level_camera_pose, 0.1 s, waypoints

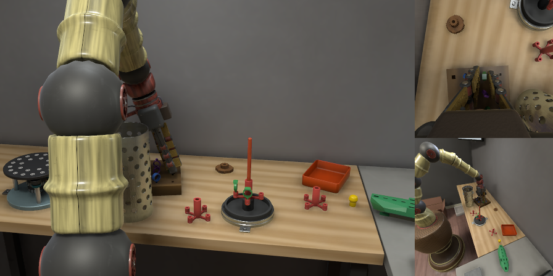R -98 546 1147, 31 95 2, 6 1 -100, 19. Base. Camera 606, 0 38 92, 100 0 0
R476636537531595502506501400019 B500500500

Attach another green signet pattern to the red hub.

R476636537531595502506500400006
